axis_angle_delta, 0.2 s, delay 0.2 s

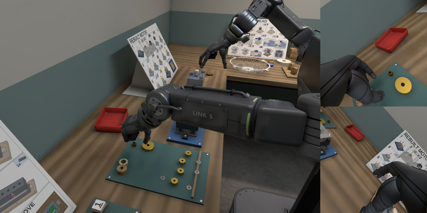R 452 -118 173, 0 0 -100, 98 18 0, 81, tips 13 -11 103, 20 88 105, 6 90 105, -8 34 56, -18 33 50. L 625 317 76, -3 -17 -98, -99 10 1, 17, tips 13 -18 104, 13 -60 105, 5 -36 62, -8 -34 55, -18 -33 50. Base. Camera 438 774 482, 23 -83 -51, -96 -27 2

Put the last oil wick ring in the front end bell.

right position: 0.0 0.0 0.0; index: 0.0 0.1 0.0; middle: 0.0 0.0 0.0; ring: 0.0 0.0 0.0; little: 0.0 0.0 -0.1
left position: 3.2 4.7 -3.0; rotation: -0.81 -0.05 -0.58 4.7; gripper: 1.9; thumb: 0.0 0.1 0.0; index: -0.1 -0.1 0.1; middle: 0.0 0.0 0.0; ring: 0.0 0.0 0.1; little: -0.1 0.0 -0.1
base: 0.0 0.0 0.0
